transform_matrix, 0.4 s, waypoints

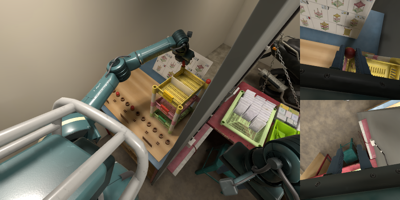R 360 -162 471, 0 0 -100, 0 100 0, 32. L 709 327 363, 50 6 -86, 15 -99 2, 23. Base. Camera 140 -69 897, 37 44 -82, 81 -59 5
right matrix: -1.000 0.000 -0.005 0.360 0.000 1.000 0.000 -0.162 0.005 0.000 -1.000 0.471; gripper: 0.032
left matrix: 0.853 0.148 0.500 0.709 0.136 -0.989 0.061 0.327 0.504 0.016 -0.864 0.363; gripper: 0.023
base: 0.000 0.000 0.000

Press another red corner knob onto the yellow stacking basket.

right matrix: -1.000 0.000 -0.004 0.359 0.000 1.000 0.000 -0.162 0.004 0.000 -1.000 0.471
left matrix: 0.853 0.148 0.500 0.712 0.136 -0.989 0.061 0.329 0.504 0.016 -0.864 0.343; gripper: 0.000
